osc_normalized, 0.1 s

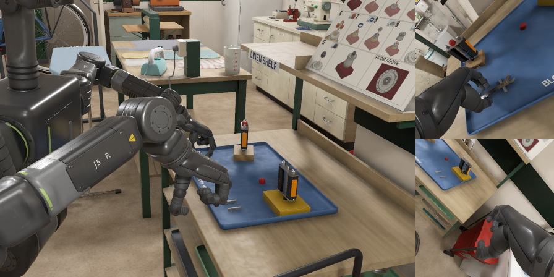R 424 -215 223, 0 0 -100, 82 57 0, 32, tips 16 15 109, 15 80 110, 6 43 74, -10 40 66, -22 39 59. L 356 496 26, 3 1 -100, -94 -34 -3, 24, tips 15 -27 124, 24 -66 125, 6 -66 125, -10 -40 66, -21 -39 60. Base. Camera 495 -926 638, -8 93 -36, 100 9 1

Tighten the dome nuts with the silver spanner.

[0.000, 0.000, 0.000, 0.000, 0.000, 0.000, 0.33, 0.000, 0.000, 0.000, 0.000, 0.000, 0.000, 0.000, 0.000, 0.000, 0.000, 0.000, 0.000, 0.000, 0.000, 0.000, -0.001, 0.003, -0.005, 0.000, 0.000, 0.000, 0.50, 0.000, 0.000, 0.000, 0.000, 0.000, 0.000, 0.000, 0.000, 0.000, 0.000, 0.000, 0.000, 0.000, 0.000, 0.000, 0.000, 0.000, 0.000]
